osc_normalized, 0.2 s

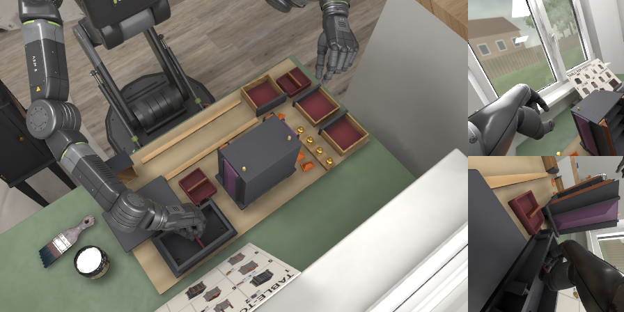R 686 -233 820, 50 0 -87, -1 100 0, 0, tips 16 38 124, 24 54 125, 8 54 125, -10 41 57, -20 39 53. L 621 197 1085, 34 -50 -80, -80 29 -52, 9, tips 15 -30 124, 15 -64 125, 6 -44 74, -10 -40 66, -22 -39 59. Base. Camera 967 -325 1887, -34 26 -90, 59 81 1

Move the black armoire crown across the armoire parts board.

[0.008, 0.002, 0.024, 0.000, 0.000, 0.000, 0.99, 0.000, 0.000, 0.000, 0.000, 0.000, 0.000, 0.000, 0.000, 0.000, 0.000, 0.000, 0.000, 0.000, 0.000, 0.000, 0.000, 0.000, 0.000, 0.000, 0.000, 0.000, 0.82, 0.000, 0.000, 0.000, 0.000, 0.000, 0.000, 0.000, 0.000, 0.000, 0.000, 0.000, 0.000, 0.000, 0.000, 0.000, 0.000, 0.000, 0.000]
